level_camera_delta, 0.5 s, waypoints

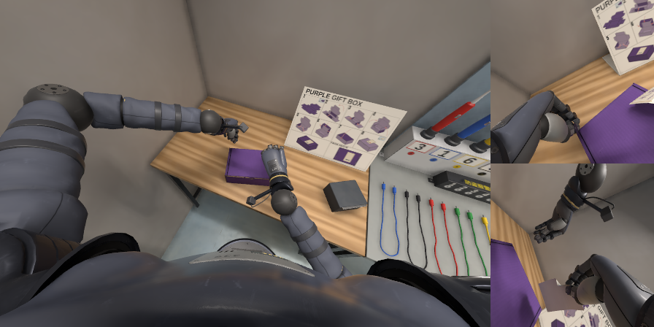R 100 522 356, 22 66 72, -39 -62 68, 0, tips 15 44 124, 20 53 125, 4 50 125, -12 47 121, -28 50 109. L -46 552 455, 11 99 -3, -26 0 -97, 0, tips 15 -40 124, 21 -51 126, 4 -50 125, -13 -51 121, -28 -53 109. Base. Head 5 59. Camera 723, 0 86 52, 100 0 0

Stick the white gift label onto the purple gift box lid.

R445509535492498493500t502510496i500492497m500496498r499501500l500500500 L501500500t500495498i500503499m500500500r500500500l500500500 B500500500
